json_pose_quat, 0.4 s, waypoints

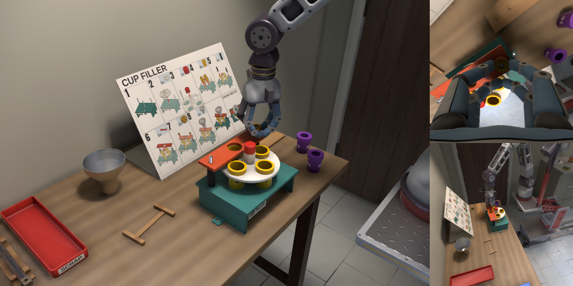R 707 161 165, 0 0 -100, -51 -86 0, 19, tips 18 -16 147, 18 18 146, -18 7 143, -18 -6 143. Base. Camera 237 836 657, 57 -61 -55, -74 -68 -1
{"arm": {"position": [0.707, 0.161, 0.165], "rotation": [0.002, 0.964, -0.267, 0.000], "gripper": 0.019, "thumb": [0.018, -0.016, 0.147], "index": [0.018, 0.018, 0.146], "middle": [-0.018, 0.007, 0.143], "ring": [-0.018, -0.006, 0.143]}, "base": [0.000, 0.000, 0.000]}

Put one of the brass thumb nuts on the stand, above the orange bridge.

{"arm": {"position": [0.712, 0.167, 0.164], "rotation": [0.002, 0.883, -0.469, 0.000], "gripper": 0.004, "thumb": [0.019, -0.005, 0.142], "index": [0.018, 0.003, 0.142], "middle": [-0.018, 0.003, 0.141], "ring": [-0.018, -0.002, 0.141]}}
